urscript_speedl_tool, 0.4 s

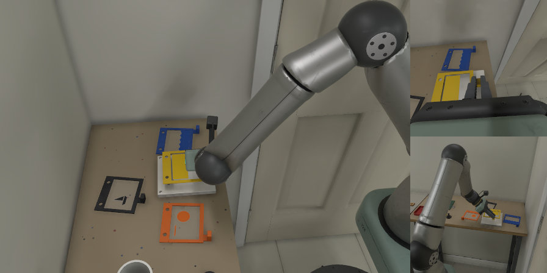R 6 703 644, -6 67 74, 100 0 9, 9. Base. Camera 773, 0 70 71, 100 0 0

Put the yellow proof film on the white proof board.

speedl(in_tool([-0.032, 0.002, 0.038, 0.00, 0.00, 0.00]), a=5)
rq_move(255)
set_base([0.000, 0.000, 0.000])
